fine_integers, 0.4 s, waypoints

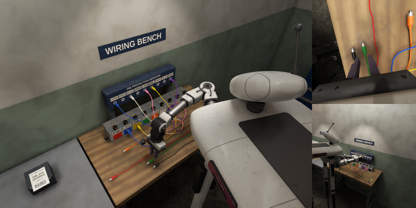R 430 288 922, -8 15 -99, 90 44 0, 24. Base. Camera -212 439 1872, 73 -19 -65, -26 -97 -1
43012,28831,92249,-15890,-25352,-1351,2446,0,0,0

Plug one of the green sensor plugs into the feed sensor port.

42818,30456,87913,-16064,-25232,-1357,2446,6,0,-2
